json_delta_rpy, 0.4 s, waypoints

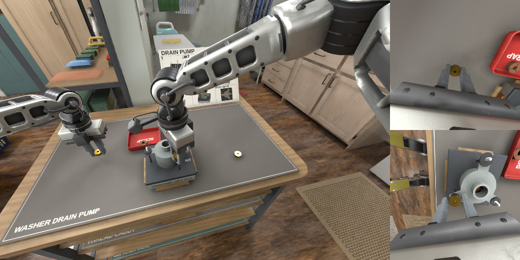R 400 -14 125, 0 0 -100, 92 38 0, 33. L 525 265 52, 0 0 -100, 8 -100 0, 23. Base. Camera 122 -15 467, 73 -13 -67, -18 -98 0

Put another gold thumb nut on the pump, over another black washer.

{"right": {"position": {"x": 0.1, "y": 0.2, "z": -0.8}, "rotation": {"roll": 0.0, "pitch": 0.1, "yaw": 41.4}}, "left": {"position": {"x": 0.4, "y": 0.1, "z": 0.5}, "rotation": {"roll": 0.0, "pitch": 0.1, "yaw": -0.1}, "grip": 0.00}, "base": {"forward": -0.2, "left": 0.0, "turn_left": 0.0}}
